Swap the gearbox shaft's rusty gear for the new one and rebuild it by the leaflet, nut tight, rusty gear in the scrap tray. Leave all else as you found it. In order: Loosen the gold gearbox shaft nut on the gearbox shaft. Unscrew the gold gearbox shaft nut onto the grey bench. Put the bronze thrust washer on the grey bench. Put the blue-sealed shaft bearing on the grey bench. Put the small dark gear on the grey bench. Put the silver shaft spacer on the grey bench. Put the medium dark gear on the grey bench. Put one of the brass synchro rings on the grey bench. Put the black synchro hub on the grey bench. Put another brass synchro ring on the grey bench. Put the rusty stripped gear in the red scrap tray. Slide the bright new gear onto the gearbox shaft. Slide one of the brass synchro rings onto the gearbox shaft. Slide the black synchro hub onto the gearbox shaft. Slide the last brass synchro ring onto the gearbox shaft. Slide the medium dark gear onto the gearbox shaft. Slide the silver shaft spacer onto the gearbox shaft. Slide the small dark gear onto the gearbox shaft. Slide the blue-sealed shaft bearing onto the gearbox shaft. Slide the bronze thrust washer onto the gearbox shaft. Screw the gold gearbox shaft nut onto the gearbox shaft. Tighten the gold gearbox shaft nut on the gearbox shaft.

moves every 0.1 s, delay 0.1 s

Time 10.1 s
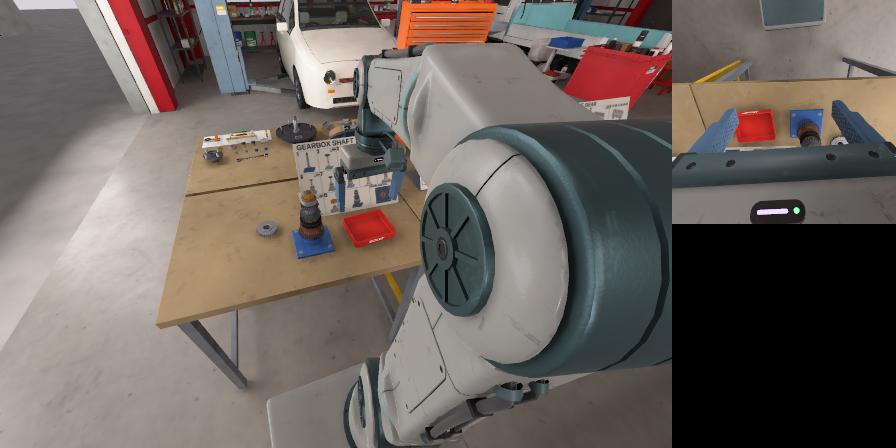C544 R516587356500600500405500469110e522521269

hold
R498501503500503500500
R494504507500508500500
R488508516500518500500
R481512526500528500500
R476515534500536500500
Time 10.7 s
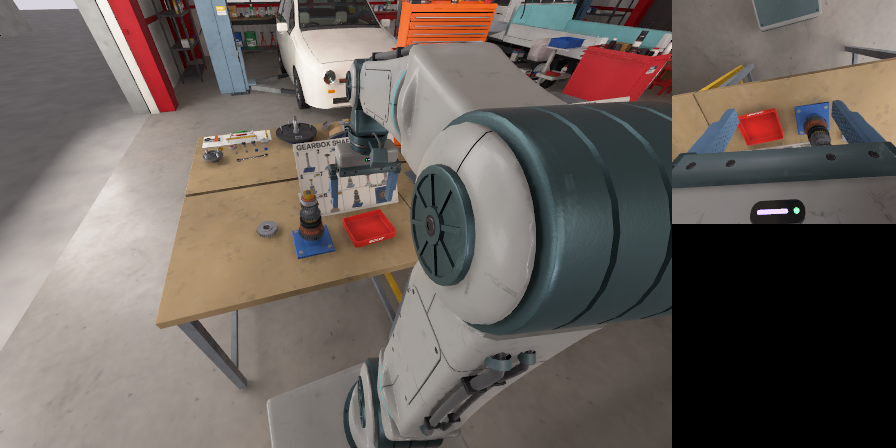C544 R512589361500600500401500488110e522521273

R473517537500540500460
R471517539501543500460
R470516539501544500460
R470515540501543500468
R471514540500543500500
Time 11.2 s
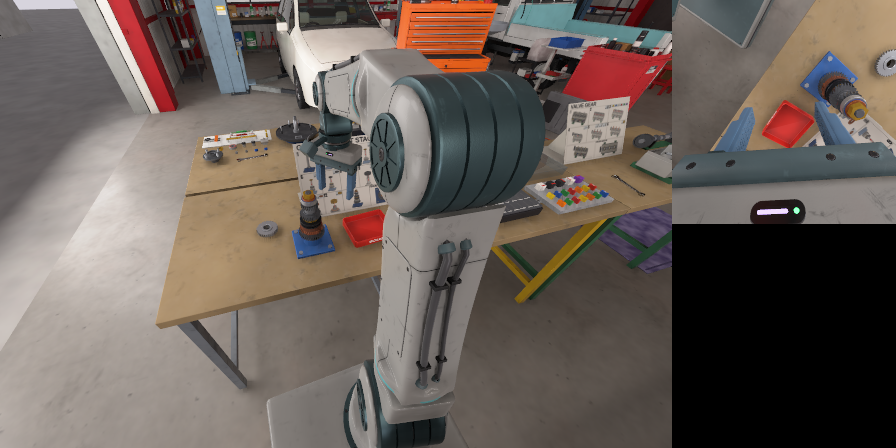C544 R497598381501600500420501560055e519523296

R471513540500543501500
R470513541501543501500
R470512540501543500500
R471512540501543500500
R474517535501538500500
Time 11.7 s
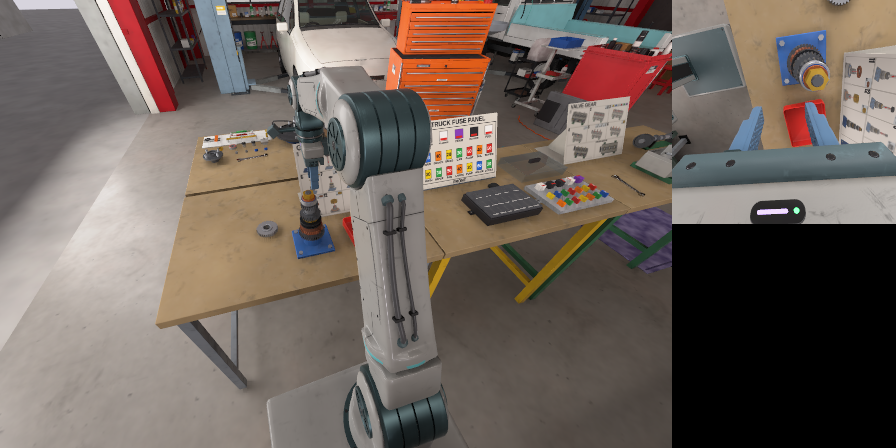C544 R482605403500600499486501599048e510533319

R480524527501530500500
R488525516501518500500
R496520507501508500500
R500511502
hold
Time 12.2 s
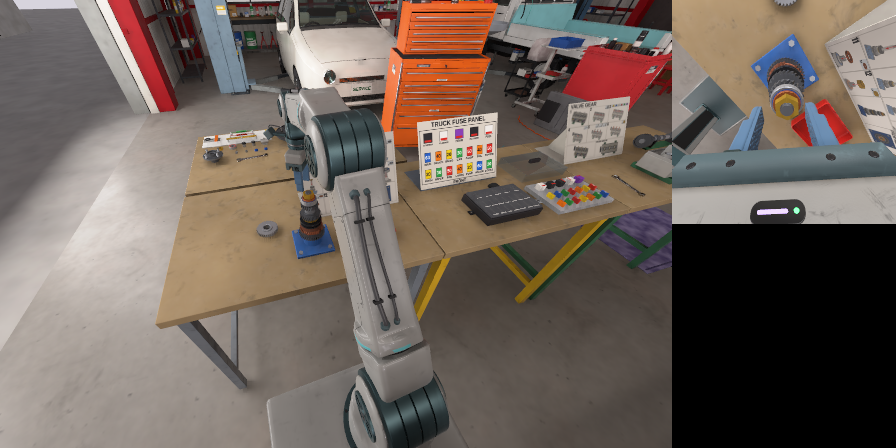C544 R474616413500600500525500597048e501543331

R500500500
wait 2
R502503500
R505507499
R508513499499501500500
R508517500
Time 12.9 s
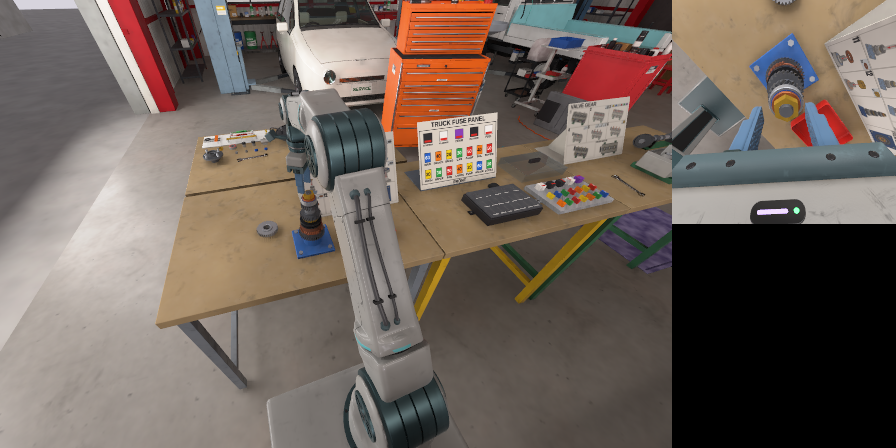C544 R475618413500600500524500597048e502543331

R505518500500501500500
R502515500
R501509499
hold
R500500500
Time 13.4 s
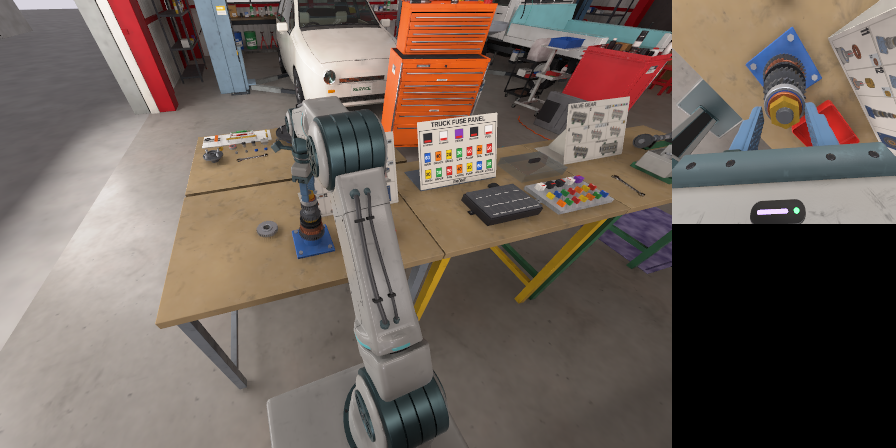C544 R477625413500600500526500597048e502544332

R500500500500500500473
hold
R500500500
hold
hold
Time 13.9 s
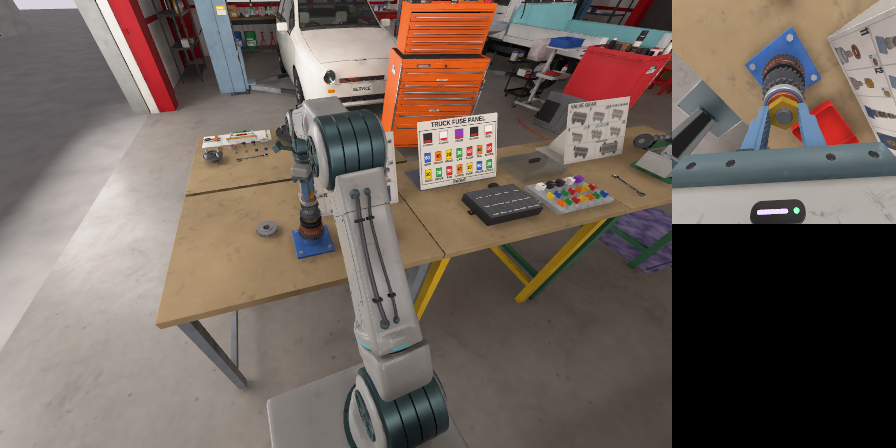C544 R477625413500600500526500597031e502544332

hold
R500500499500478500500
R500500499500456500500
R500500499500446500500
R500499499500445500500e515501505
R500499499499445500500
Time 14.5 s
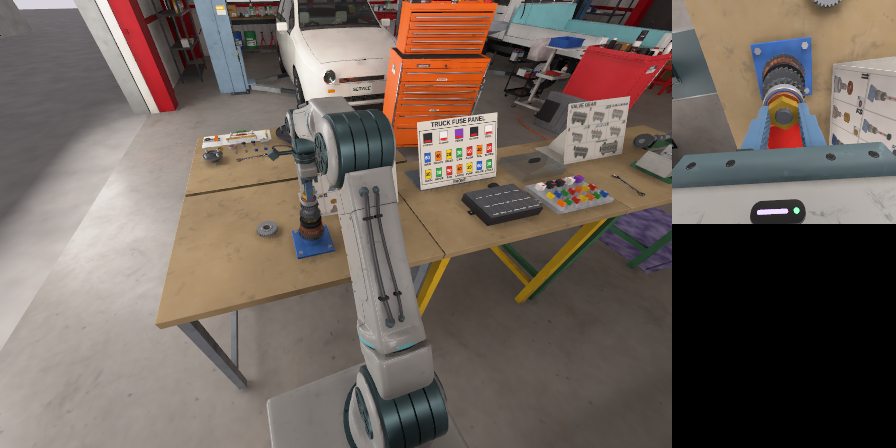C544 R478625413500600500467500594031e505543333

R500499499499446500500
R500499499500446500500
R500499498500446500500
R500499498499446500500
R500499498499446500500
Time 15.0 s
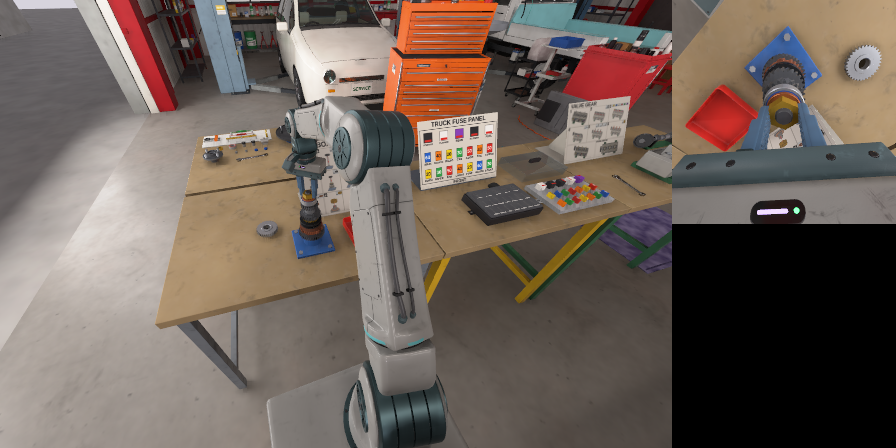C544 R477625413500600500403500523031e511544335

R500499498500446500500
R500499498500446500500
R501499498500446500500e514503506
R501499498500446500500
R501499498500446500500
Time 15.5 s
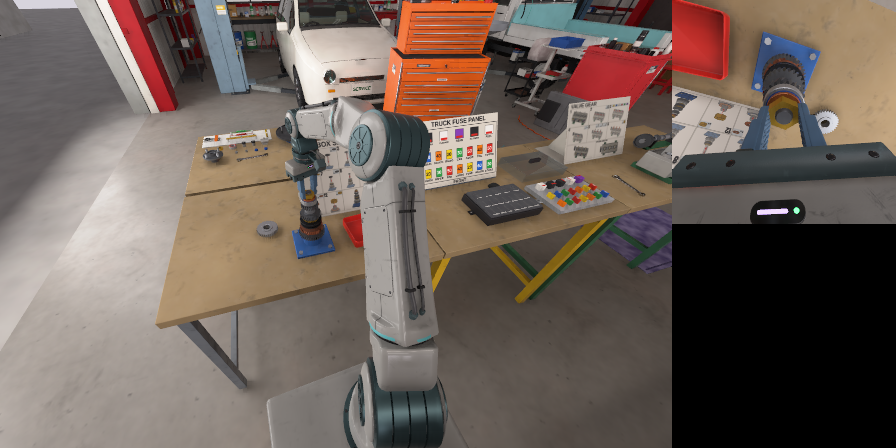C544 R477625413500600500427500432031e517546338

R501499499500446500500
R501499499500446500500
R501499499500446500500
R501499499500446500500e515507507
R501498499501447500500
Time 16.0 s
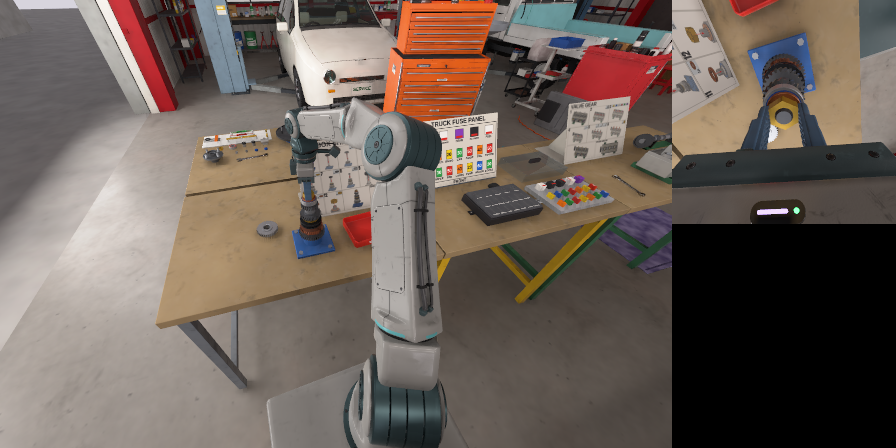C544 R477625413500600500518500402031e523548341

R501498500501447500500
R501498500501446500500
R501498500501446500500
R501498500501450500500
R501498500501469500500
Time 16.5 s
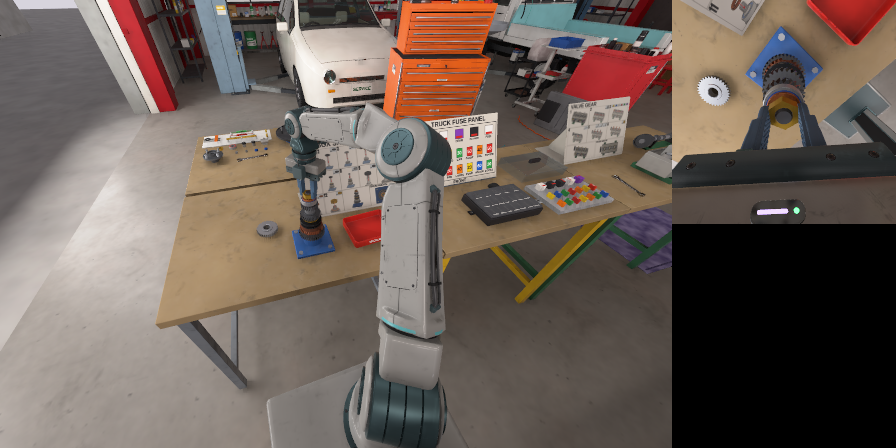C544 R477626413500600500592500460031e530552344

hold
hold
hold
R501498500501500501513
hold
R500499500500500500500
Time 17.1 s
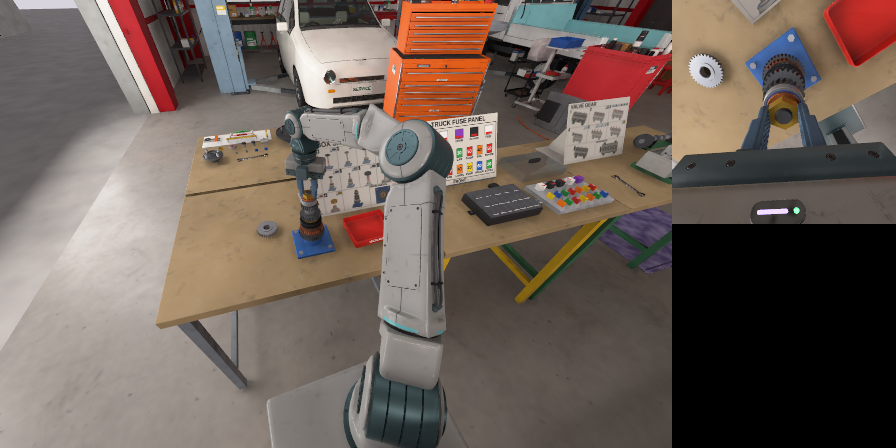C544 R478625413500600500598500478043e532553345

hold
R499501500500512500500
R501500500500533500500e496496497
R500500500500549500500
R499500500500554500500
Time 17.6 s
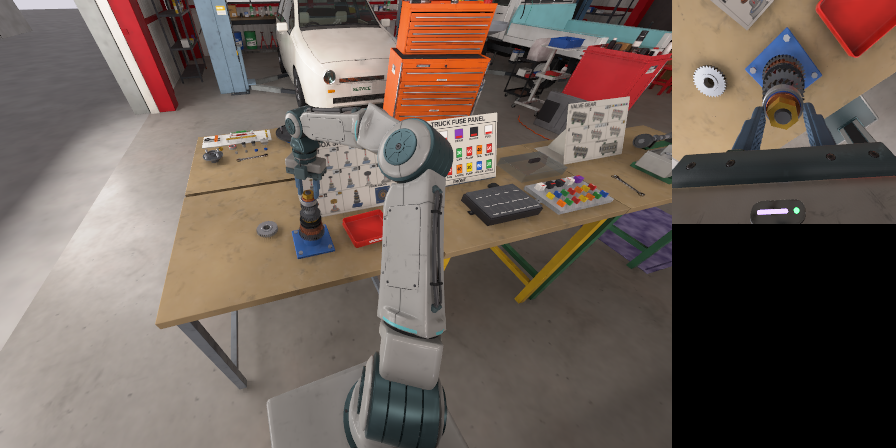C544 R477625413500600500590500457044e530553345

R499500499500554500500
R500499500500554500500
R501500500499554500500
R500500500500554500500
R500500500500554500500e490496495
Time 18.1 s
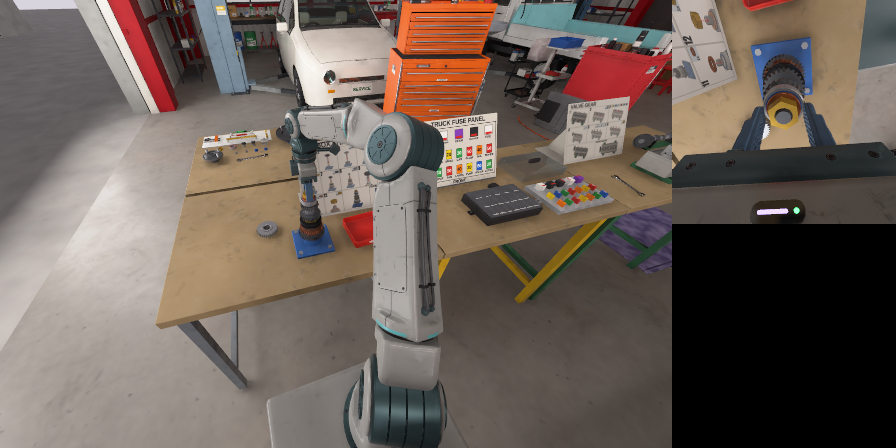C544 R477625413500600500512500401044e524548341

R500500500500554500500
R500500500500554500500
R500500500500554500500
R500500499500554500500
R501500500500554500500
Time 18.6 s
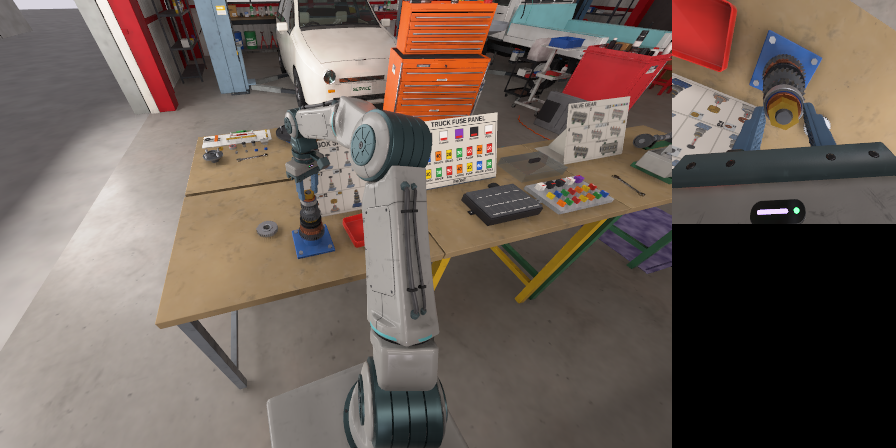C544 R477625413500600500423500436044e517546338

R500500500500555500500
R500500500500555500500
R500500500500554500500e492499497
R500500500500554500500
R500500500500554500500
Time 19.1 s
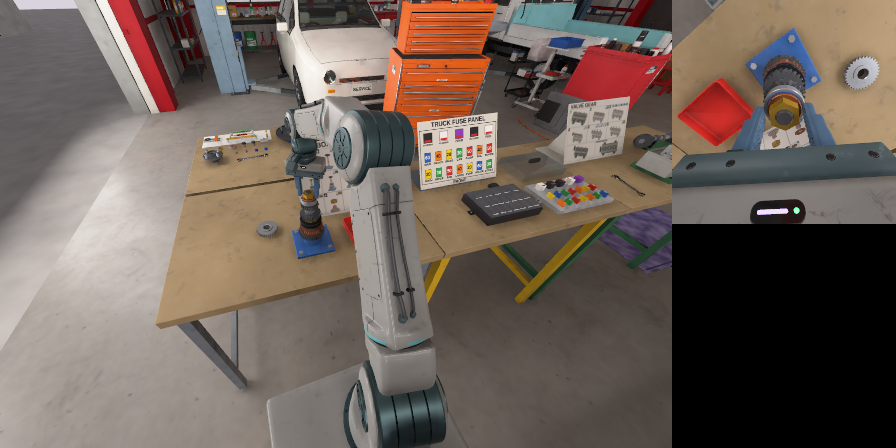C544 R477625413500600500405500532044e511544335

R500500500500554500500
R500500500500554500500
R501500500500554500500
R500500500500554500500
R500500500500554500500
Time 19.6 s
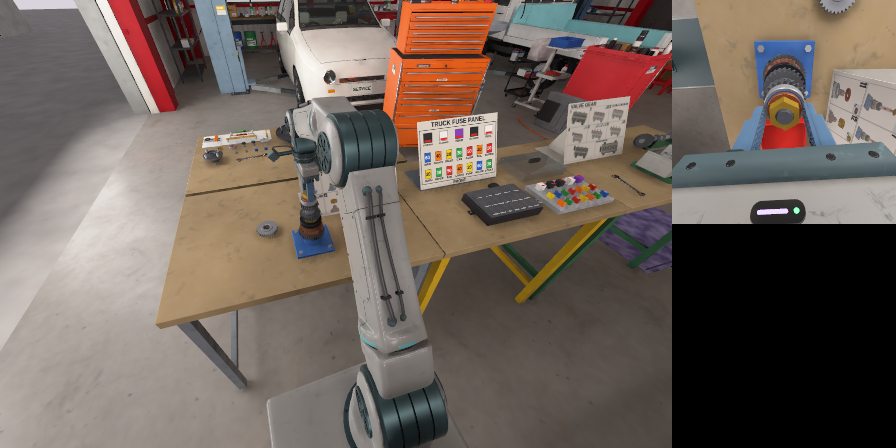C544 R477625413500600500476500597044e505544333

R500500500500554500500
R500500500500554500500
R500500500500542500500e494499497
R500500500500521499500
hold
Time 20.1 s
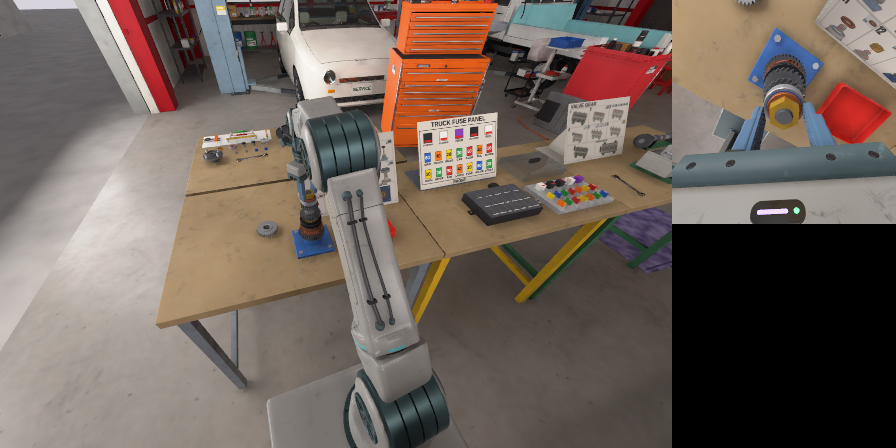C544 R477625413500600500564501577044e500544332

hold
hold
R501500500501500500477
hold
hold
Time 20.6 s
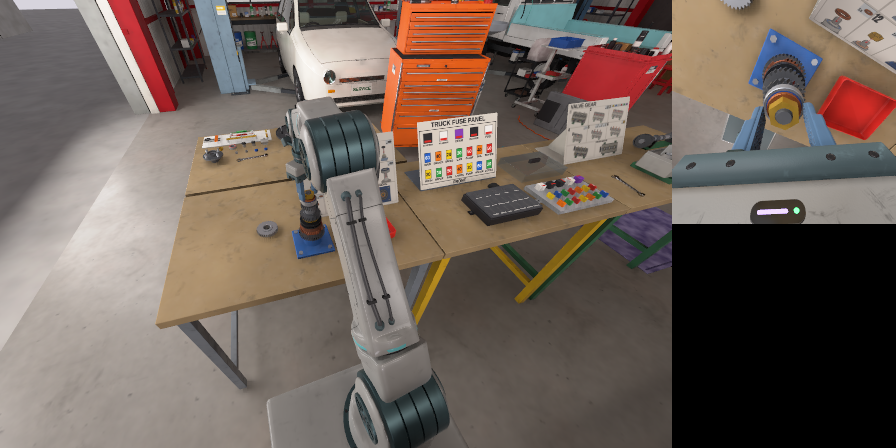C544 R477625413500600500568500573036e499544331

hold
R500499500500488500490
R500499500500466500490
R500499500500451500500
R500499499499446500500
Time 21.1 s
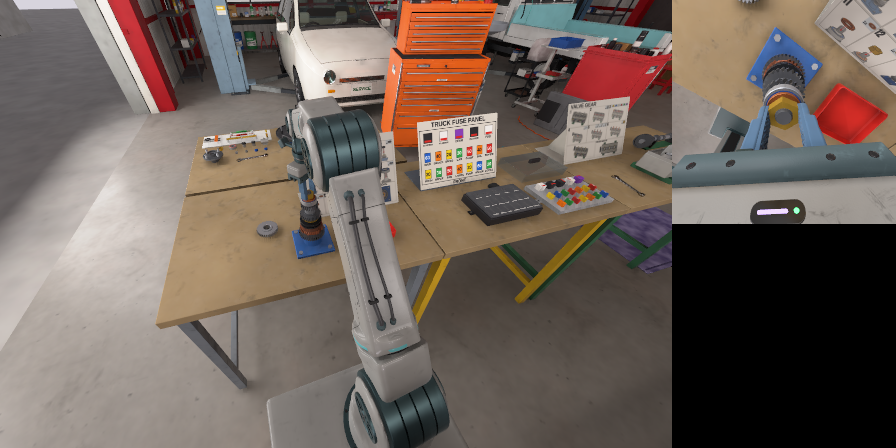C544 R478625413500600500550500587031e501544332

R500499499500446500500
R500499499500446500500
R500499499499446500500
R500499499499446500500e514502506
R500499499500446500500
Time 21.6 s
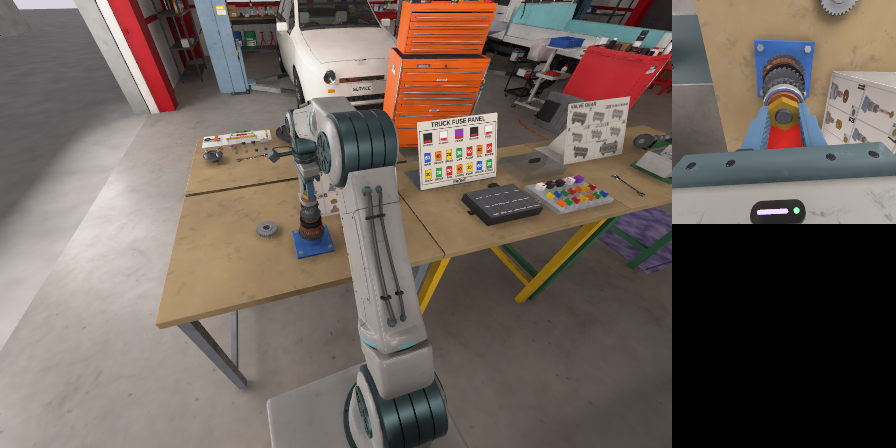C544 R477625413500600500454500589031e506544333

R500499499500445500500
R500499499499445500500
R500499499500446500500
R500499499500446500500
R500499498500446500500
